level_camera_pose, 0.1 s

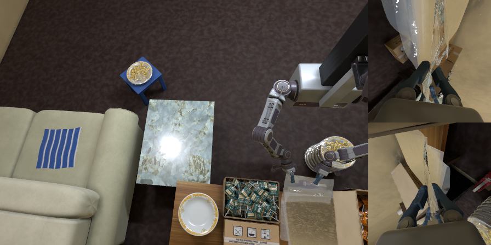R 476 1490 162, 29 52 -81, -16 86 49, 1. L 611 1494 152, -41 52 -75, -24 -86 -46, 2. Base. Camera 1987, -11 93 35, 99 12 0
R619872291529552419484586549001 L653873288459552425476414454002 B500500500

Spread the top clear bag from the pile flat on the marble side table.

R619855292529553420484585551000 L652856290459553426476415452000
